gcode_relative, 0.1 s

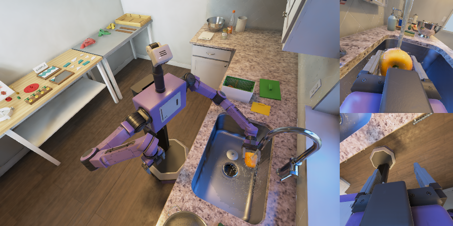R 324 -335 1160, 0 0 -100, 0 -100 0, 94. L 683 129 953, 43 -90 -7, -90 -43 1, 78. Base. Camera 639 -480 1945, -48 43 -76, 73 68 -7

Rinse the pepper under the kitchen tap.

T2 G91 G1 X1.4 Y-3.3 Z0.0 A0.0 B0.0 C0.0 S71.5
